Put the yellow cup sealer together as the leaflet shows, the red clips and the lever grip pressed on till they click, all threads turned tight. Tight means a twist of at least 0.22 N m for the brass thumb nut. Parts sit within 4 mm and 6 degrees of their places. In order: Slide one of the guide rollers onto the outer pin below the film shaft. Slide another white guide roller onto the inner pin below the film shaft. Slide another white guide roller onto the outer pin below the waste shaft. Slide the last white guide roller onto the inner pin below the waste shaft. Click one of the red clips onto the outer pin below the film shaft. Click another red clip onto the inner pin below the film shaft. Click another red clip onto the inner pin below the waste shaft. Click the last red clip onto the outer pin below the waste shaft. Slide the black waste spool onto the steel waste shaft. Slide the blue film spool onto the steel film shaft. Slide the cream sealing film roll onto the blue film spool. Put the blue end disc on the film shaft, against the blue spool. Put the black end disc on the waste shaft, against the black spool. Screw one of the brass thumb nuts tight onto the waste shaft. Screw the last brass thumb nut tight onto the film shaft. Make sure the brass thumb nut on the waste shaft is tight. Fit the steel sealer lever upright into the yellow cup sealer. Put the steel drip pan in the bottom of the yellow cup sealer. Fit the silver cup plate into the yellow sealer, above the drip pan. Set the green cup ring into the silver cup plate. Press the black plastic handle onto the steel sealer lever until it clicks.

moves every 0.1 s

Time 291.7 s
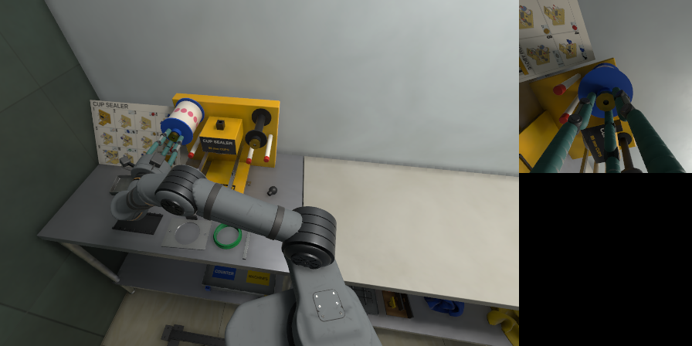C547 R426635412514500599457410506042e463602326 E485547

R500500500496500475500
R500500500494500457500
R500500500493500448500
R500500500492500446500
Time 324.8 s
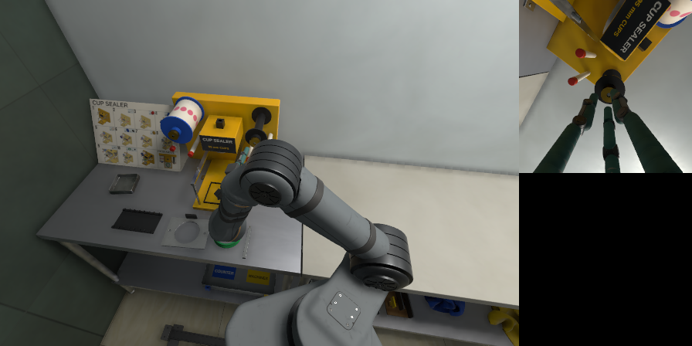C547 R498634391520513597404480522029e509574313 E485547

R498510485486508510500
R498511484485508510500
R497512484485507509500
R498513485486507509500
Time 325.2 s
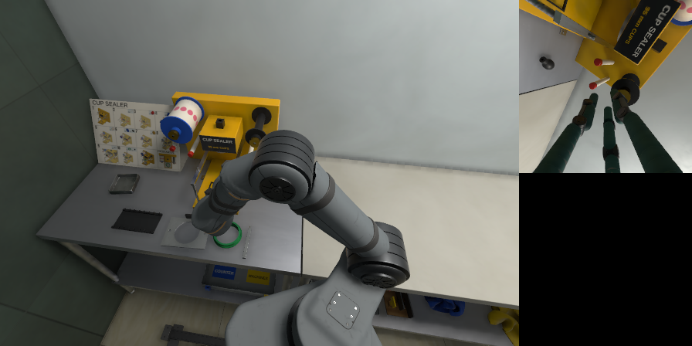C547 R497639384527536589411474537029e513567310 E485547

R498514485486508510500
R498515484485508510500
R498515484485507510500
R498516484486507510500
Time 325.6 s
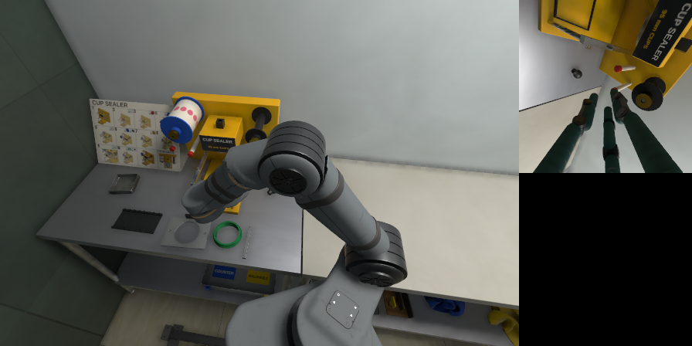C547 R496646377529558576420471553029e516564310 E485547

R499517484486508510500
R498518483485508510500
R498519483485507510500
R497520484486507509500
